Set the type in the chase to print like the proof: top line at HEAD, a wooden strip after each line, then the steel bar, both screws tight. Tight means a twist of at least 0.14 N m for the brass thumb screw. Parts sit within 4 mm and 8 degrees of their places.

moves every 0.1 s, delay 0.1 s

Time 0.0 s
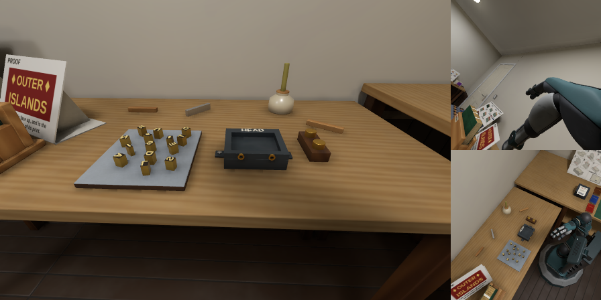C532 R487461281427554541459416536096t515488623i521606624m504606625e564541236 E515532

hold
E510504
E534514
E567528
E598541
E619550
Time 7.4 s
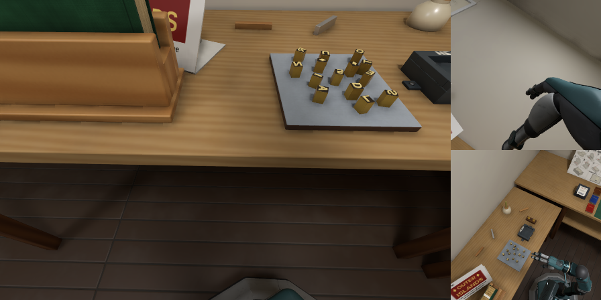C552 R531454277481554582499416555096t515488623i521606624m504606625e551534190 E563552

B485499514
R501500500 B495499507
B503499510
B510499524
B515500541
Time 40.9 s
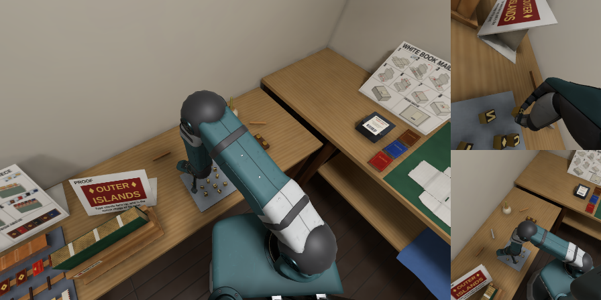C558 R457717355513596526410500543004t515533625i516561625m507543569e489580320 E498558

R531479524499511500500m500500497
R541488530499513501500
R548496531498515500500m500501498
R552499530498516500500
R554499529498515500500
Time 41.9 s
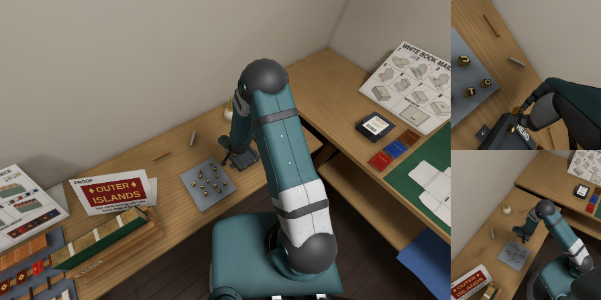C558 R506709380520597511443503582005t515533624i516561625m507545565e519570332 E498558

R526511506499506500500
R513509503500503500500
hold
hold
hold
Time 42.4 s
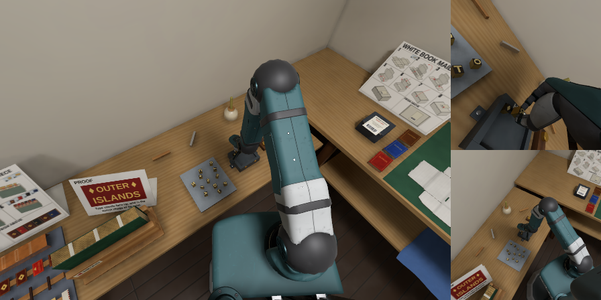C558 R515712382521597509450503587005t515533624i516561625m507545565e526573336 E498558

R501501500501500500500
R501503500
R501505500
R500508500
R500511500
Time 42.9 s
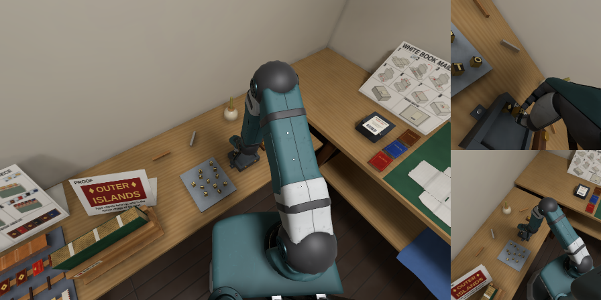C558 R516715382521597509450502587005t515533624i516561625m507545565e526575337 E498558

R499512500
R498509500
R497504500
R497502499
R497501499500500500500
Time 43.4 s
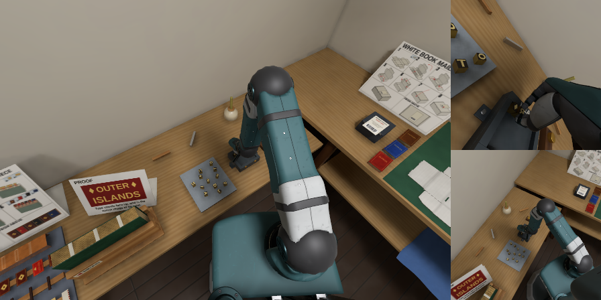C558 R515719382521597509450502587005t515533624i516561625m507545565e525579339 E498558

R498500499
R499500499500500500500
hold
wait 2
Rt500503499i501497499
Rt500499500i500501500
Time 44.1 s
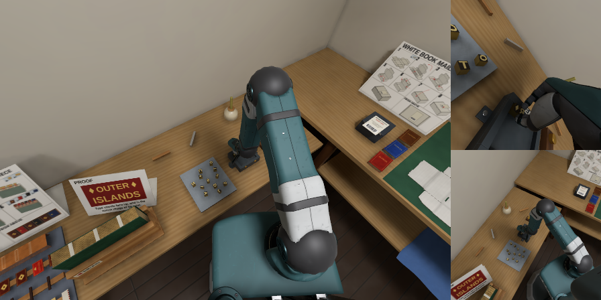C558 R514719382520597509450502586005t515533624i515561625m507545565e525579339 E498558

Rt500498500i500502500
Rt500497500i500504500
hold
Rt500498500
hold
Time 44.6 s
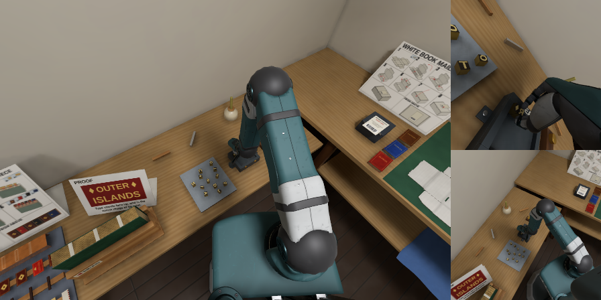C558 R514719382520597509450502586010t515530624i516565625m507544565e525579339 E498558

Ri499501500
R500495500
R500488500
R496485496500503503500t500498500m500499503
R491485490500508508500m500498504
R483490480500515516500m500498505
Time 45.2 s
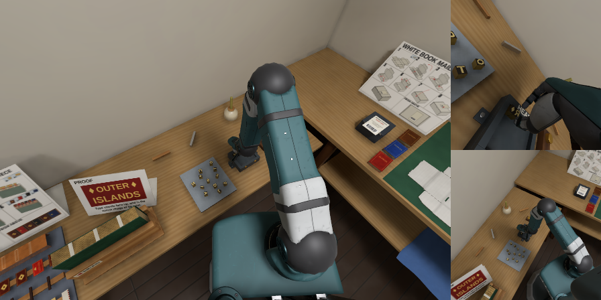C558 R513715381519598509451501587011t515529624i515566625m507544565e525575337 E498558

R474496469499522524500m500498504
R471500462498526530500m499500502
R472501458497526532500m499500502
R475505457496525533500
R479509459495523532500m500500502
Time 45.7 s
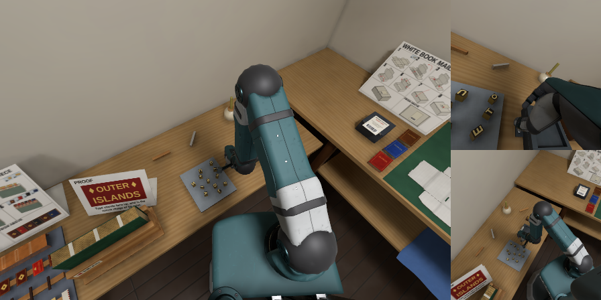C558 R499712364476597507492491599012t515527624i515566625m506542571e517576335 E498558

R485514468496516525500m500501502
R492520482497509514500
R496518492499503506500
R498509497500501502500m500501501
Rm500501501
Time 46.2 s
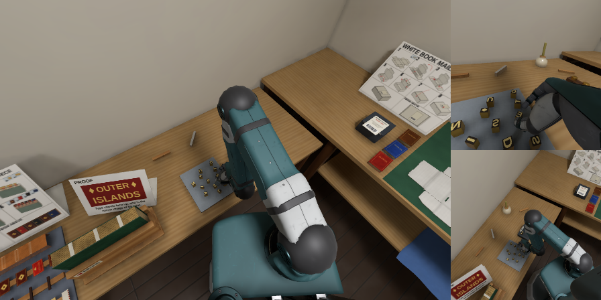C558 R492719350445582511520500598012t515527624i515566625m506542573e507593338 E498558

Rm500501501
Rt500501500i500501500
R499503502500498498500t500505500i500497500
R497508506499496496500
R497508506499497496500t500504500
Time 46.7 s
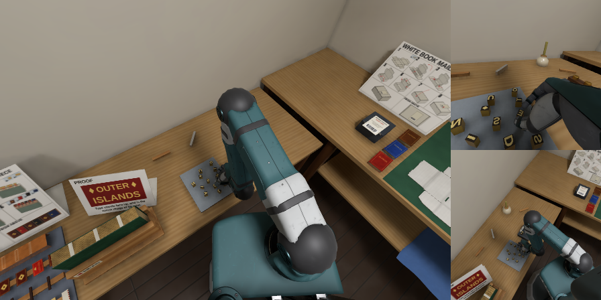C558 R491721351447584510517500598008t515531624i515565625m506543574e507594338 E498558

R498504503t500504500i500497500
R498500501499494493500t500504500i500497500
R497499501499485484500t500502500i500497500
R496499502500478478500t500500499i500499500
R496499502501473476500m500500499
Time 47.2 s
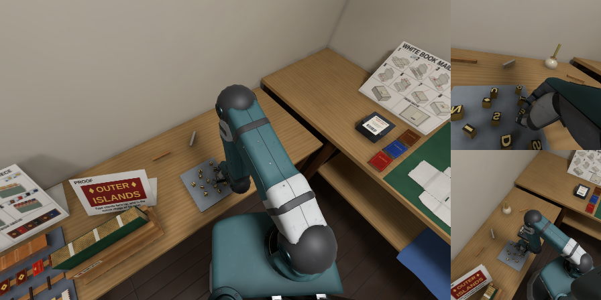C558 R490722352461592502501499600005t515533625i515563625m506543574e507590337 E498558

R496499500503470475500
R496500499506468477500t500502500m500500498
R495500498509467479500
R495501498511467480500
R497502497514467482500t500501500
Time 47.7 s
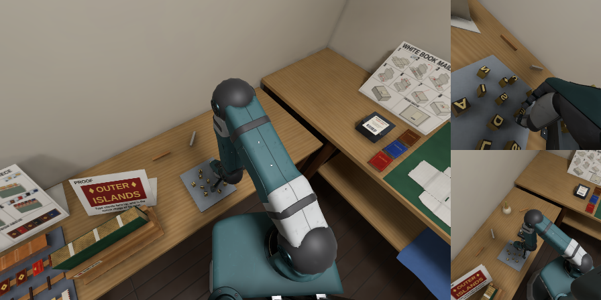C558 R489723352508599506440500580005t515533624i515563625m506543572e504582332 E498558

R498502496516469484500
R498502495517472486500
R498502495518476488500
R500502496513484492500
R500501498506493497500
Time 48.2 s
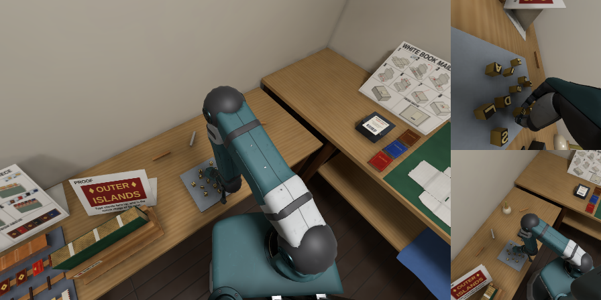C558 R489723351520588542410500543005t515533624i515563625m506543572e499588332 E498558

hold
R500500500500500500500
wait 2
Rt500499500i500501500
Rt500497500i500503500
Rt500497500i500503500
Rt500497500i500502500
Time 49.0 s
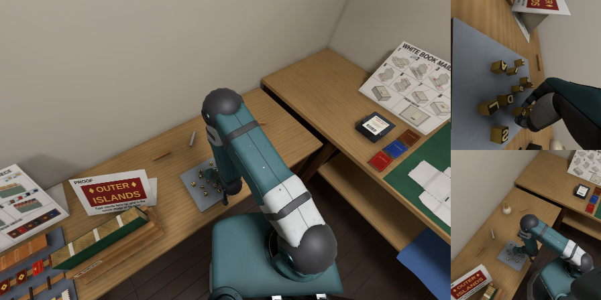C558 R489723351520588544409500541008t515531624i515565625m506543572e499588332 E498558

Ri499500500m500500501
R500499500t500498500i500499500m500500502
R500497500
R500497500
hold
hold
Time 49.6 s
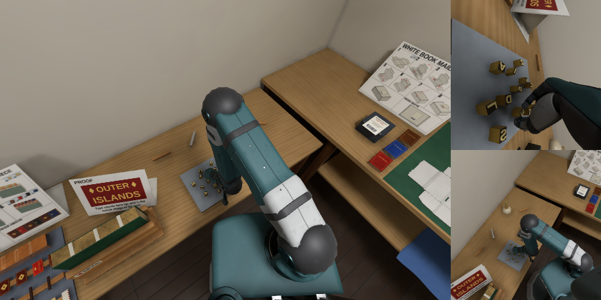C558 R489722351520588544409500541011t515528624i515565625m506543574e499587331 E498558

R500500501499501500500t501501500i500499500
R500499503493508504500t500505500i500495500
R499498505489514506500t500505500
R499499504492510504500t500505500i500495500
R500498501t500501500i500498500
R500495500t501504499i501495499
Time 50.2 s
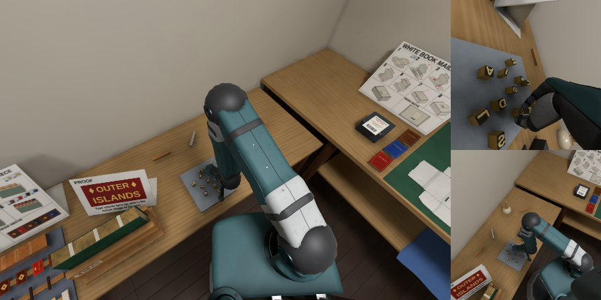C558 R489722352520593531415500553006t515532625i515562626m506543574e500584331 E498558

R500490500500500500500t501506498i501493498m500500497
R501480501
R503472504500501500500t500508498i501492498m500500497
R512474518499506501500m500500497
R523480534498512501500m500500497
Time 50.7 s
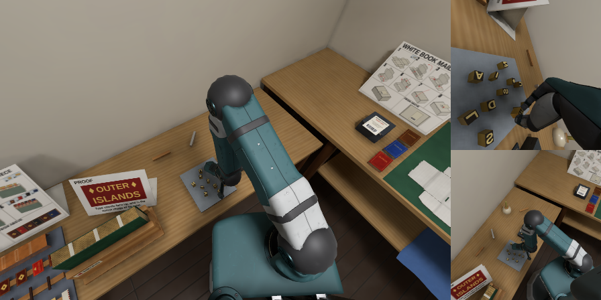C558 R489714353520593530416500554004t515532624i515560626m506543571e503575328 E498558

R532489544498515501500m500500497
R539496546499516501500
R544498545499516501500t501507498m500500497
R545500542499516501500
R537506530499512501500
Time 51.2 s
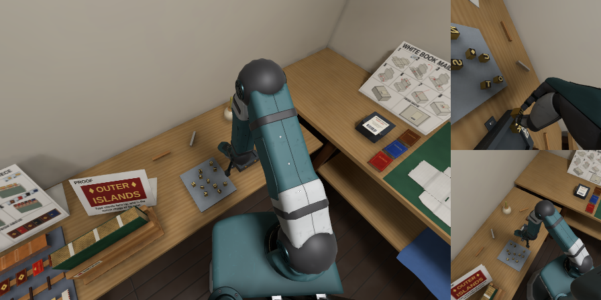C558 R507708375524595521434500575004t515533624i515560626m507544567e520570332 E498558

R524511518500507501500
R512508508501503500500
R505503502
R502500500500500500500
R501500500
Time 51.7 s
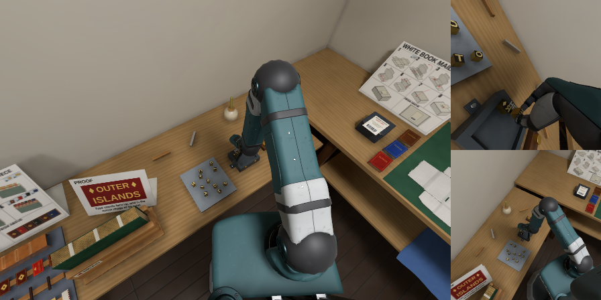C558 R517712384526595517443500583004t515533624i515560626m507544565e527574337 E498558

hold
hold
R501501500502498499500m500501499
R501503499504497498500
R501506499503498499500
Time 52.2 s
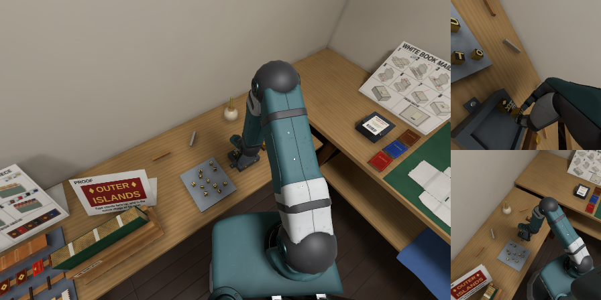C558 R518712384527594521442499581005t515533624i515560626m507545565e527575337 E498558

R500509500
R500512500
R500514500
R498510500
R497505499
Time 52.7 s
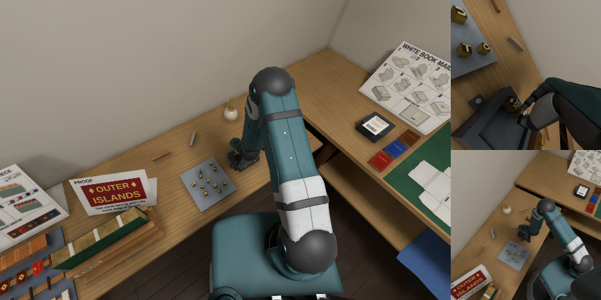C558 R518718384527594521441498581005t515533624i515560626m507545565e526580340 E498558

R496501500
R497500499500500500500
R498500499
R499500500500500500500
hold
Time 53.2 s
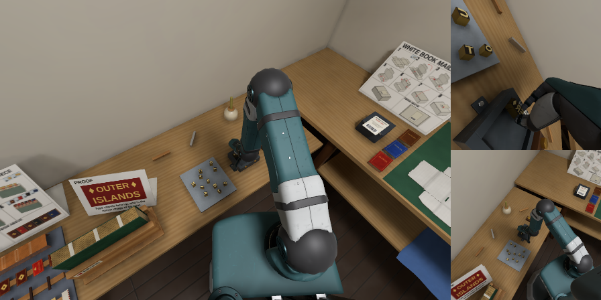C558 R516719384526594522441498581005t515533624i515560626m507545565e525581340 E498558

hold
Rt500504499i500496499
Rt500501500i500501500
Rt500498500i500502500
Rt500496500i499504500
Rt500494500i499507500m500500502
Rt500496500i499505500m500499505
Rt500499500i500502500m500500504
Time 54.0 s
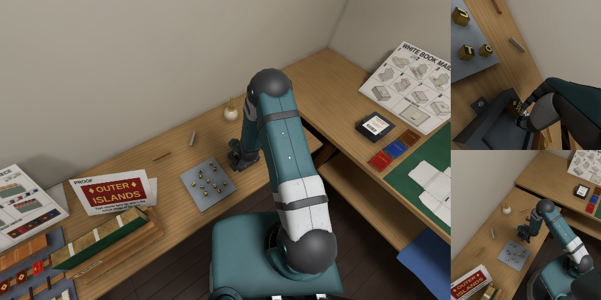C558 R516719384526594522441498581013t515527625i515566626m507545566e525581340 E498558

Rm499499506
R500496500m499500505
R500489500i500499499m500499504
R497485498499501502500m500500502
R491485494498504505500
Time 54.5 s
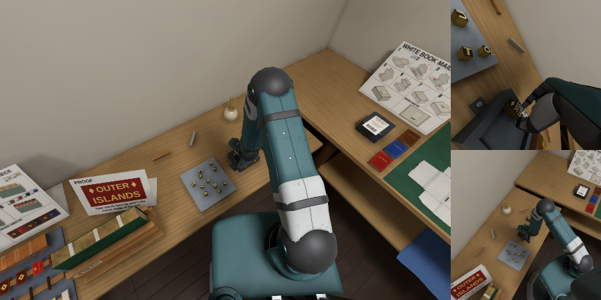C558 R516717384526594522441498581013t515527625i515567626m506543573e525579339 E498558

R481489488496508510500
R469495479493513517500
R462498473492517521500
R462500469491518521500
R465503469490517520500
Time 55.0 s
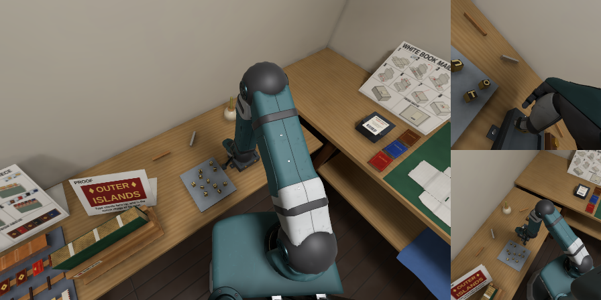C558 R503712374506599509459494591013t515527625i515566625m506543574e519574334 E498558

R469508470490516519500
R477514476492513514500
R487518486496507508500
R494515495499502503500
hold
